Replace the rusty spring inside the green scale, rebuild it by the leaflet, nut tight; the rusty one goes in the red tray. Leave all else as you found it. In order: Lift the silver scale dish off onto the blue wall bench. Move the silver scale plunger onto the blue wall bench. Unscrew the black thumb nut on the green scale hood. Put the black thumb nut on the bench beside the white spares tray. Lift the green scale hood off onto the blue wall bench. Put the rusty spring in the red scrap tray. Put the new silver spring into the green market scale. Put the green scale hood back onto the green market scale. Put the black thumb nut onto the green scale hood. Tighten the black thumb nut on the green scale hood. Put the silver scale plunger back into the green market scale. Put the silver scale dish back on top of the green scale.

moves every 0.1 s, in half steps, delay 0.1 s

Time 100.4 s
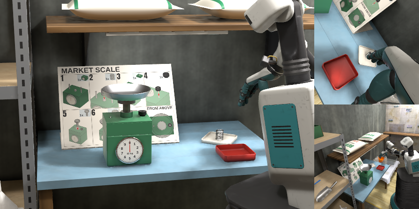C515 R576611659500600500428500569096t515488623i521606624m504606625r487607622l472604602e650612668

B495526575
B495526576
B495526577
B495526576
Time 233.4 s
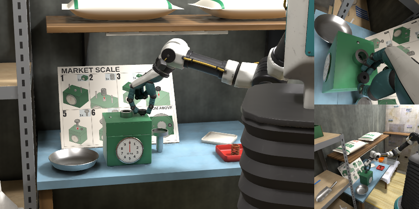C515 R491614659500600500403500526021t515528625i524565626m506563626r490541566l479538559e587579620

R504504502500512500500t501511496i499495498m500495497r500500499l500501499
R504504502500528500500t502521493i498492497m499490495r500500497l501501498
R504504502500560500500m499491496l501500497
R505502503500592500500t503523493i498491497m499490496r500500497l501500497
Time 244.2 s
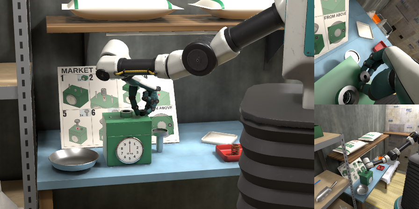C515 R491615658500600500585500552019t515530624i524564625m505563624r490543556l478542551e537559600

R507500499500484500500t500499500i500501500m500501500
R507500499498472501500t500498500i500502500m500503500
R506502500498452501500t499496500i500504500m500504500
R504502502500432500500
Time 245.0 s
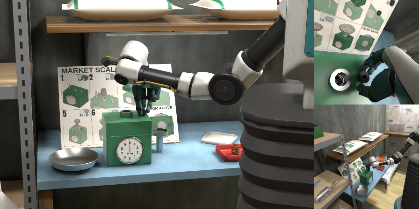C515 R492615658501600499514501599029t515524624i524568625m506568624r490542558l478540552e560582597

R504502505501378502500i500502500m501502501r500499503l500499503
R501502504500378503500r500500502l500500502
R501502504498380501500m500501500r500500503l500500502
R501502504498386501500r500501504
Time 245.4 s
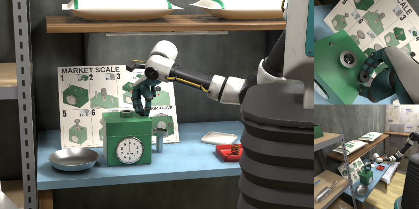C515 R492615659502600500433501574031t515524624i524570625m506570625r490541561l478539556e580585608

R500502503497390503500
R500502503497418503500r500500502l500500502
R503500503498458504500i500500501
Rr500499501
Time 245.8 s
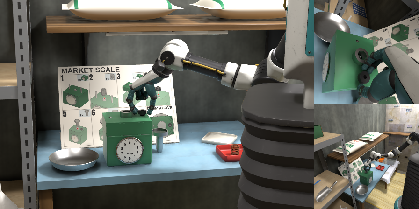C515 R491614659500600501403500525031t515524624i523569625m506570625r490541565l478539558e587579619

R503502500i500501501l501500501
Rr500499501l501500501
Ri501502500
Rt500505501i501495500m500495501
R503504503499502498500t500511501m500489501
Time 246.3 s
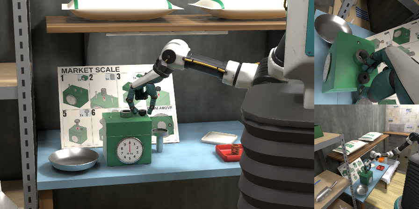C515 R491614659499600500403499525030t515524624i524569626m506570625r490540566l479539559e588579620

Ri500494500m500490500
R503502503500502500500t500500499i500494500
R503502503500504500500t501508497i499497499m500497498
R504504502500512500500t502519494i499493497m500492496r500500497l500500498
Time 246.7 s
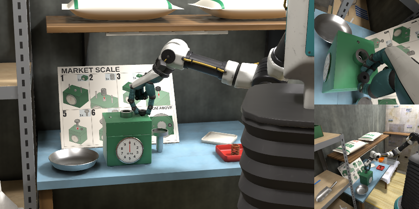C515 R491614659500600500404500527021t515527625i524563626m506563626r490540566l479539559e587579619

R504502502500528500500t503528490i498490496m499489494
R504502502500560500500t503529489i498489496m499488494r500500497l501500497
R504502502500592500500t504528490r500500497
R504502502503612500500r500500497l501501498
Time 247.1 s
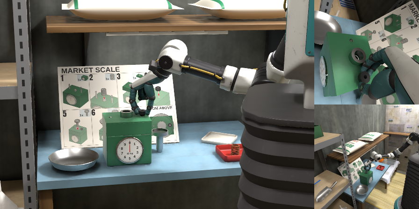C515 R492615659500600499422501562018t514530624i524563625m506563625r490540563l479539556e583584612

R504502502502622499500i498488496r500500497l500500498
R504502502502624499500r500500497l500500498
R504502502502622499500
R503500500503618497500r500501497l500501498
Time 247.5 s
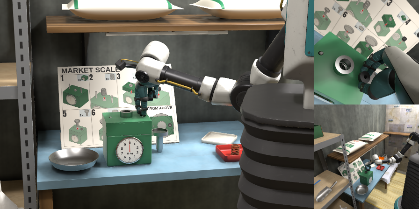C515 R492615658500600499498501600018t514530624i524563625m506562625r490540559l479539554e564584599

R503500500500616497500
R504500499500600497500
R506500500502578499500r499501499l500501498
R506500500502566499500
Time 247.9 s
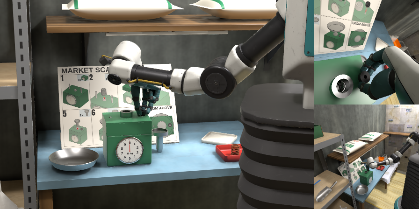C515 R491615658500600500565500576018t514530624i524563625m506563625r490541557l479541552e546571598

R506500500500562500500
R507500499499546498500r500501499
R507500499499522498500
hold
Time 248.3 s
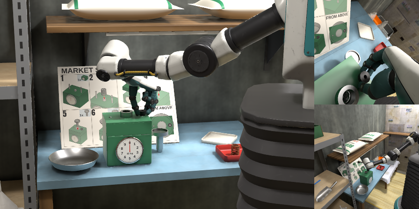C515 R491615658501600499585499552018t514530624i524563625m506563625r490542556l478541551e537559600

hold
Rt503525491m500488495r500501500
R507500499500498500500t501512497i499494499m500494498
R507500499500494500500t500499500i500501500m499500500r500499500
R507500499498486501500t500498500i500502500m499502500r500499500
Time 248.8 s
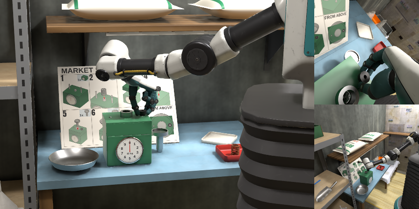C515 R491615658501600500584499554020t515529625i524564626m506563626r490543556l478541551e537560600

R506502500498474501500t500496500i500504500m500504500
R506502500500452500500t500494500i500507500m501507500r500499502l500499501
R506502500500432500500i499505500r500499504l500499503
R506502500498420501500t500497500l501498506
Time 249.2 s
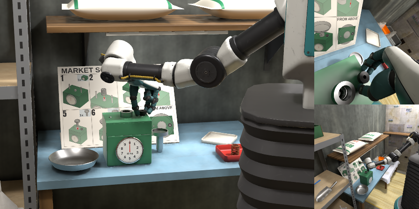C515 R492615658501600499563500578032t515523625i524570625m506570626r490541558l478540552e546571598

R505502503498406501500t500499500r500499506
R504504505500390503500t500501500l500500503
R504504505500380503500r500500504l500500502
R504502505500378500500r500500502l500500502
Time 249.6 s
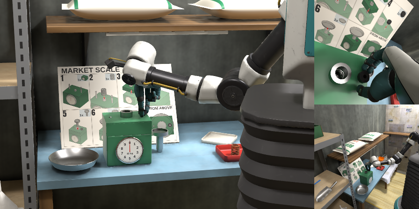C515 R492615658501600499492501600033t515523625i523571625m506571626r490540564l478539557e566584599

R502502506500378500500r500500502
R500502506498380501500l500500502
R498502504497386503500
R500502503497392503500
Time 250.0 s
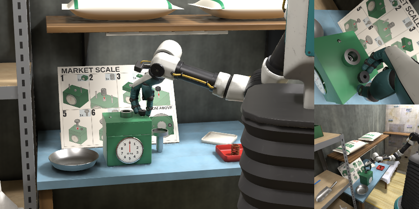C515 R491615659502600501419501559033t515523625i523571625m506571626r490540566l478539559e583584612

R500502503498416504500
R501500504498456504500
hold
Ri501501500
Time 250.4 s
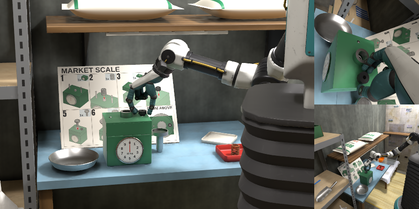C515 R491615659500600501403500524032t515523625i523569625m506571626r490540566l478539560e587579619

hold
Rt500511500i501490501m500489500
R504504502500504500500t501507499i500499500m500496499l501500499
R504504502t501516496i499494498m499492497r500500498l501500497
